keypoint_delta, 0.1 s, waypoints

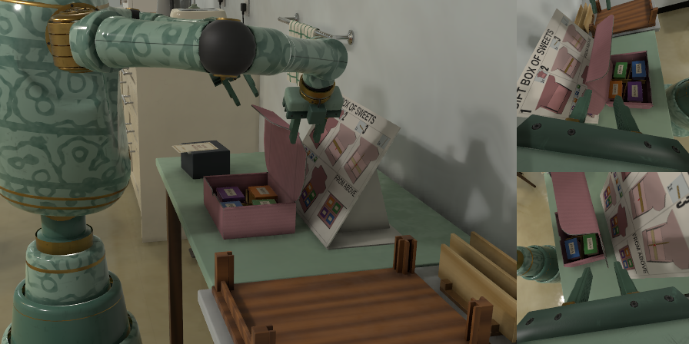R 103 389 1489, -11 86 49, 98 0 21, 40. L -27 367 1796, 44 67 -59, -89 44 -17, 40. Base. Camera 1412, 0 30 95, 100 -1 0

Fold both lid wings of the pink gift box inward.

R500501500495499500505499500 L534497506464514511472538515 B500500500
